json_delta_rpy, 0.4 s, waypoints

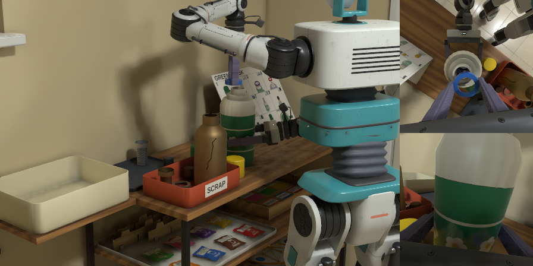R 470 174 93, 44 88 -18, 89 -45 0, 123. L 460 176 303, -1 1 -100, -95 31 1, 58. Base. Camera -1477 1136 725, 88 -38 -27, -40 -92 0

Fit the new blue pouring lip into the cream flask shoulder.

{"right": {"position": {"x": -0.1, "y": -0.8, "z": 0.3}, "rotation": {"roll": -0.3, "pitch": -0.1, "yaw": -0.3}, "grip": 0.88}, "left": {"position": {"x": 0.2, "y": -19.3, "z": -11.6}, "rotation": {"roll": -0.6, "pitch": -0.1, "yaw": 0.1}, "grip": 0.37}, "base": {"forward": 0.0, "left": 0.1, "turn_left": 0.0}}
